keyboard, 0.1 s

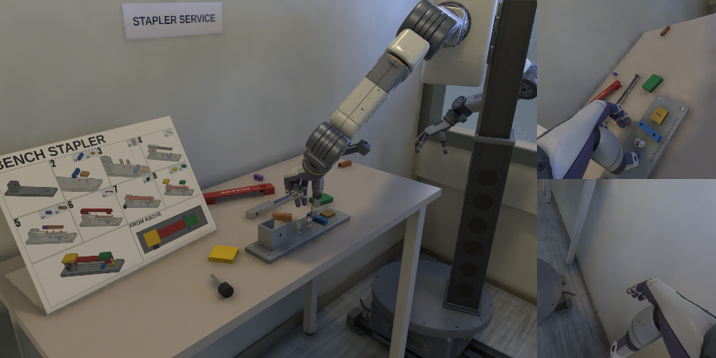R 710 630 1861, 0 100 0, -98 0 17, 96, tips 15 -12 123, 21 106 124, 4 106 125, -13 107 122, -28 104 102. L 94 477 984, -1 100 1, 38 1 -92, 50, tips 15 -15 124, 24 -79 125, 6 -79 125, -10 -40 61, -22 -40 55. Base. Camera 1339, 0 38 93, 100 0 0

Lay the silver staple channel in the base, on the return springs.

L> a12 r7 w15 q3 ring 0 0 2
